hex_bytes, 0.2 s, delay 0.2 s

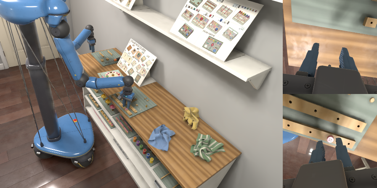R -14 1002 1131, -1 100 1, 92 1 -38, 26. L -409 957 1889, 4 100 6, 55 3 -83, 44. Base. Camera 1862, 6 61 79, 100 -10 0

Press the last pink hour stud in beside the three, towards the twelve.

80680D869800800800B9F800800800800800800872800800800
